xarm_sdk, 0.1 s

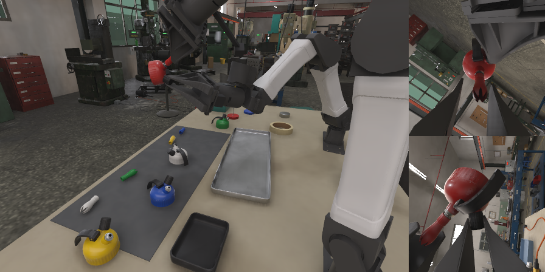R 498 145 263, 53 81 25, 31 9 -95, 17. L 475 144 327, 83 -1 -56, -29 85 -43, 36. Camera 178 583 363, 41 -81 -43, -89 -46 1
right.set_servo_cartesian([497.8, 144.5, 263.4, -75.4, -11.7, -36.5])
right.set_gripper_position(197)
left.set_servo_cartesian([474.7, 143.8, 326.9, -142.5, 44.7, -133.1])
left.set_gripper_position(407)

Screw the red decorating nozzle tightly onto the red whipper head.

right.set_servo_cartesian([497.8, 144.4, 263.6, -75.4, -11.7, -36.5])
right.set_gripper_position(83)
left.set_servo_cartesian([472.4, 145.0, 332.3, -128.3, 26.8, -109.9])
